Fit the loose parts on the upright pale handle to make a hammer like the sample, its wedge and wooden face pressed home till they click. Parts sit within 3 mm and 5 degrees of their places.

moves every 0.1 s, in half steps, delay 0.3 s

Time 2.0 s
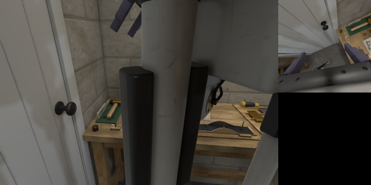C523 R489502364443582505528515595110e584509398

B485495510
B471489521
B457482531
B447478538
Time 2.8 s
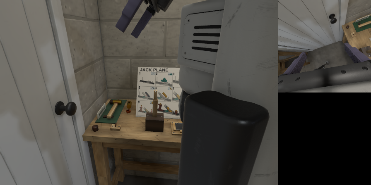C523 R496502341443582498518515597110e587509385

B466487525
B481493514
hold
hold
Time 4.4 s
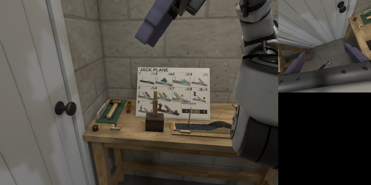C523 R503509329444583503525513596099e596512370

R483556579504542499473
R485556578503544497500e513492488
R485556578503544497500
R485558576505542497500
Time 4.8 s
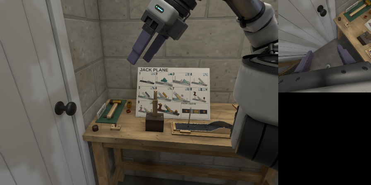C523 R500521344448583520551511585070e603513367

R485558576506542498500
R485556576503542497500
R487556576503544497500
R487556576503544497500
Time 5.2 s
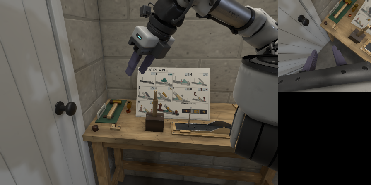C523 R497532359459584536574508567043e603509365

R487556576504542499500
R487556576504542499500e453492527
R487556576504542499500e442518540
R486556574505542497500e439522543
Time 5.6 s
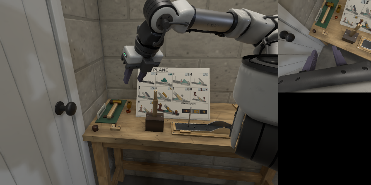C523 R494544374473584548590505543043e598503366

R486556574503544497500
R488554571503544497500
R488554571504542499500
R488556571506542498500
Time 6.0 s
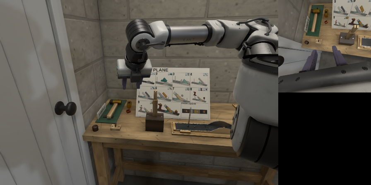C523 R491555389489583555599503515043e586506373

R488556571503542497500
R487556569503542497500e427516523
R485556570503542497500e431516520
R487556569504542499500e430522518
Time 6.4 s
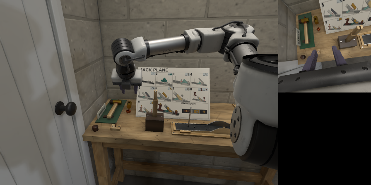C523 R489565401505581558599501489043e577508377

R487556569504542499500e430534518
R487556569504542499500e430540516
R487556568503542497500e429550514
R487556568503542497500e428554510
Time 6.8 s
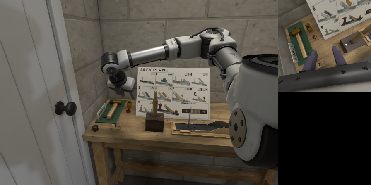C523 R487576415523580555592500461043e563511381

R487558568504542499500e421552506
R487560569504542499500e419556500
R487564568504540499500
R489566563502532499500
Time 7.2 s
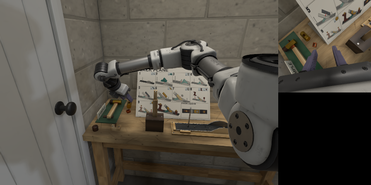C523 R484589430542578546575499433043e545523384

R493562553502524499500
R497550538502514499500
R500538523
R501520512
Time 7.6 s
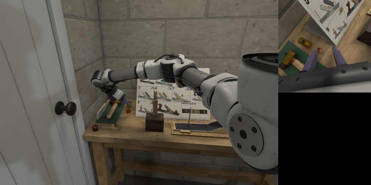C523 R482602443553577536557499418043e529535382

hold
hold
hold
R502518506
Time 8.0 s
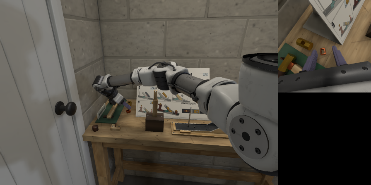C523 R482607446554576535555500416043e526539381

R505536513
R506546517
R506540515500498500500
R503530512
R502522508
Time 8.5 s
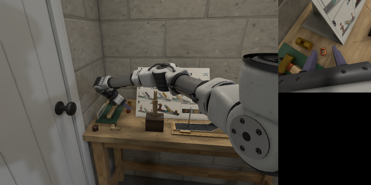C523 R483612448554577535555500416043e524542381

hold
R501504502
hold
hold
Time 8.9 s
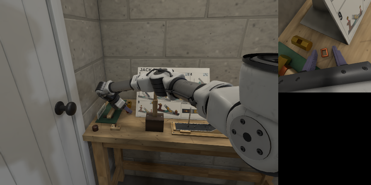C523 R483617450554577536555500417043e523545380

hold
R500500500500500500460
R500500500500500500460
R500500500500500500460
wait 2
R500500500500500500468
hold
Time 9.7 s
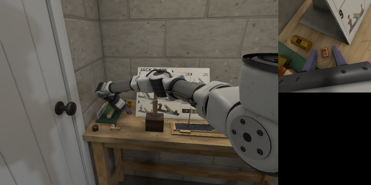C523 R483617450554577536556500417040e523545380

hold
R501488498
R502466493500498500500
R503448489500488500500
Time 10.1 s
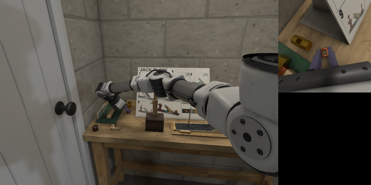C523 R483618450554577536556500417018e523545380

R504444484500474500500
R508450483500464500500
R508458483500460500500
R509462485500460500500
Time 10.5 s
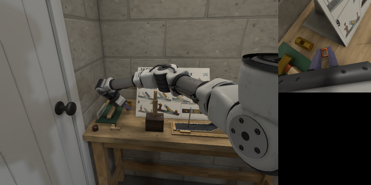C523 R484611448552576539560500420018e527541382

R507466486500458500500
R507466486499458498500
R506468484499458498500
R507468486500460500500
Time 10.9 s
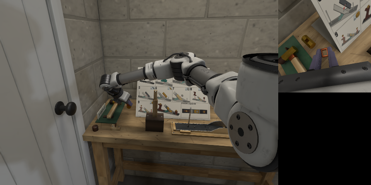C523 R485601445537577553582501442018e545529385

R507468486500460500500
R508468483500460500500
R508468482500460500500
R510468483500460500500
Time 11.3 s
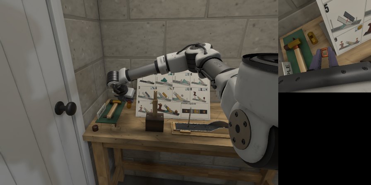C523 R487595442521576561595500468018e558522384

R510468483500458500500
R510470483499458498500
R510470481499458498500
R510468481498460501500
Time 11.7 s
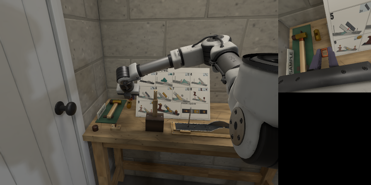C523 R488589439505576564600500492018e568517382

R513468480498460501500
R513468480500460500500
R515470478500458500500
R515470478500458500500e564508469
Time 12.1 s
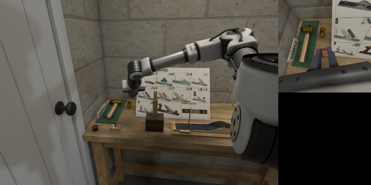C523 R491582434484577562597500524018e584511376

R519472477500458500500e566514466
R521472476500460500500e561506464
R522470474500460500500
R522468472500458500500
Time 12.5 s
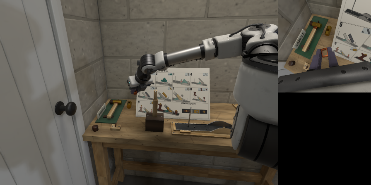C523 R494576430467577555586500551018e596511370

R525470471500458500500
R527472470500458500500
R531474467500458500500
R531476467499458498500
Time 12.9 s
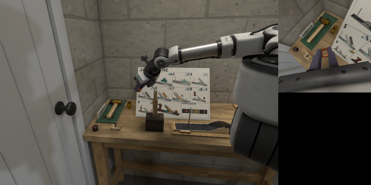C523 R498570424453577544569501573018e607509362

R531478469499458498500
R531482469500458500500
R533486469500458500500
R534490471500462500500
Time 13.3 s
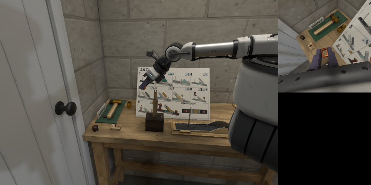C523 R504565418443577529545501589018e616515356

R529492476499466498500
R522496480500472500500
R517498485500480500500
R512500491500490500500
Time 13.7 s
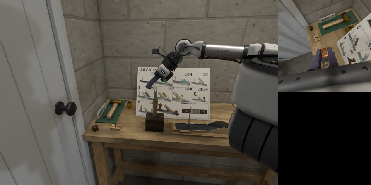C523 R510562413437576515523501597018e620522353

R505500497499496498500
hold
hold
hold
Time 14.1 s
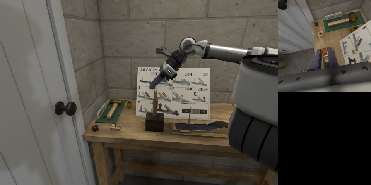C523 R513562410436576507511501599018e622527352

R502500499
R506502498
R510502497
R512502497
R512502497501500502500
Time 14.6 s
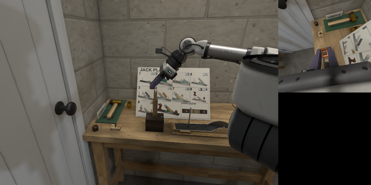C523 R513562410436577507511501599018e622527352

R512502499
R512504499
R510504499
R504506499
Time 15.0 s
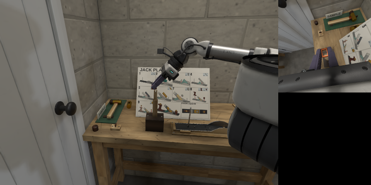C523 R516562409436576507511500599018e624528350

R500508500
R500510500
R500512500
R500512500
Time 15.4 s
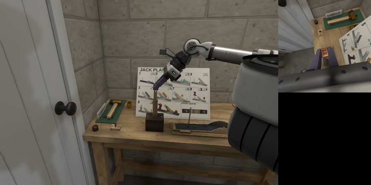C523 R517563409436576507511500599018e625529349

R500512500
R500512500
R500512500
R500512500
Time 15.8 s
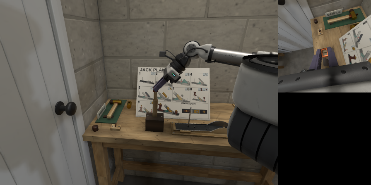C523 R517565409436576507511500599018e625530349

R500512500
R500514500
R500514500
R500512500
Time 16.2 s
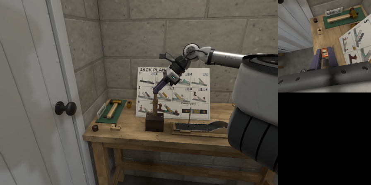C523 R517568409435576507511500599018e625532349

R500512500
R500512500
R500512500
R500512500
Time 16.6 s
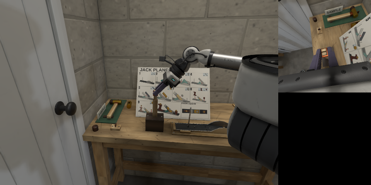C523 R517570409435576507511500599018e625533349

R502512499
R502512499
R500512500
R500512500
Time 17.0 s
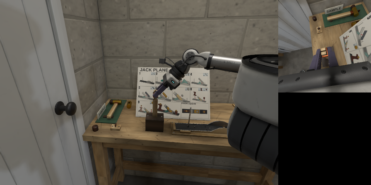C523 R517573409435576507511501599018e625534349

R500510500
R500506500
hold
hold
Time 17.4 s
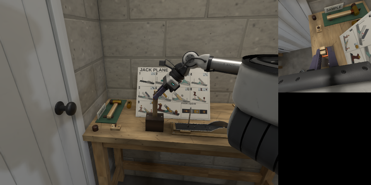C523 R517575409435576507511500599018e625535349

R500500500
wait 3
R500502500500500500540
R500502500500500500540
R500504500500500500540
R500504500500500500540
R500502500500500500528
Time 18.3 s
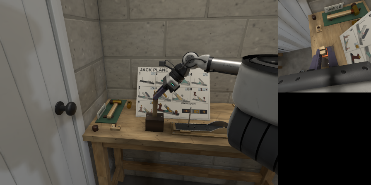C523 R517575409435576507511500599024e625535349

hold
hold
hold
hold
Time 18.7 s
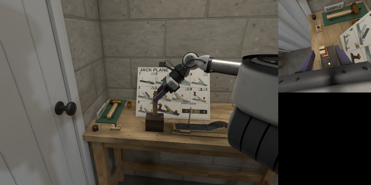C523 R517576409435576507511500599059e625535349

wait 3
R498494501
R488478501500502500500
R477462506499506498500
R461464518497518497500
R450478531495530497500
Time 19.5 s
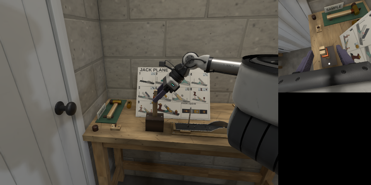C523 R517575409435576507511500599066e625535349

R448494538495538497500
R450504540495540495500
R453510541495540495500
R453514543495540495500
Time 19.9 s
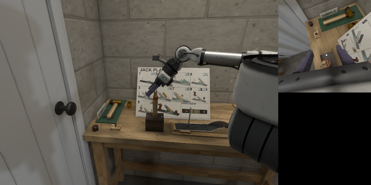C523 R508570415440578516529503596066e618524356

R454518545495540495500
R454520545495540495500
R453522549495540495500
R453524551493540496500
